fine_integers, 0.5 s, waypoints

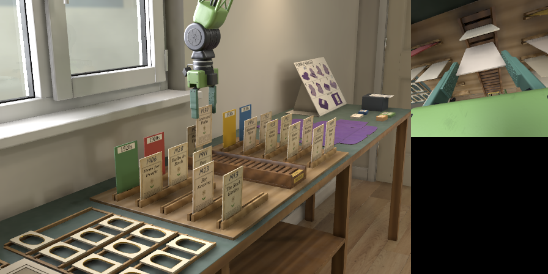R 844 -194 194, 0 0 -100, -25 -97 0, 89. Camera 326 1229 489, 33 -91 -24, -94 -34 -2
84356,-19444,19410,-31156,3910,51,8935

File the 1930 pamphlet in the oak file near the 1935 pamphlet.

84486,-20439,18610,-31187,3915,1,8700
